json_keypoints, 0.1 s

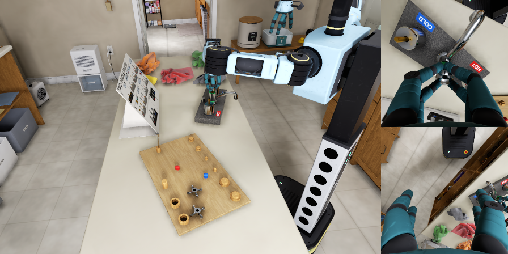R 363 -193 368, 0 0 -100, 0 100 0, 112, tips 19 -66 131, 19 66 131, -19 66 131, -19 -66 131. L 508 170 127, 0 0 -100, -94 34 0, 0, tips 20 6 130, 19 -9 130, -19 -12 131, -19 13 131. Base. Camera -259 1073 767, 58 -55 -61, -71 -70 -4
{"right": {"points": [363.2, -193.5, 488.4, 363.0, -259.2, 368.3, 362.9, -127.5, 368.5], "thumb": [18.6, -65.9, 131.1], "index": [18.6, 65.7, 131.2], "middle": [-18.6, 65.7, 131.2], "ring": [-18.6, -65.7, 131.2]}, "left": {"points": [508.0, 170.2, 247.4, 498.8, 173.5, 127.4, 517.6, 166.8, 127.4], "thumb": [19.8, 6.4, 129.9], "index": [18.6, -9.0, 130.1], "middle": [-18.6, -12.4, 130.7], "ring": [-18.6, 12.6, 130.8]}, "base": [0.0, 0.0, 0.000]}

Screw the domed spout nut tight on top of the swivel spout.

{"right": {"points": [363.1, -193.4, 488.3, 363.0, -259.2, 368.3, 362.9, -127.5, 368.4]}, "left": {"points": [507.9, 170.2, 240.9, 498.6, 173.6, 120.9, 517.4, 166.9, 120.9], "thumb": [18.8, 1.2, 127.7], "index": [18.6, 1.8, 125.1], "middle": [-18.6, -0.5, 125.7], "ring": [-18.6, -0.1, 125.7]}, "base": [0.0, -0.1, 0.000]}
